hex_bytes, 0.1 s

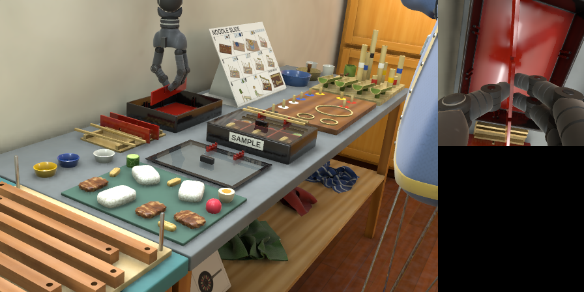R -126 404 1623, 5 100 -3, 93 -6 -36, 0, tips 0 -11 176, 15 10 178, -15 11 178. Camera 520, 3 35 94, 100 -8 0

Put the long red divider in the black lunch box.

8457F08387F17FE8C1FF2800800800800800800800800800
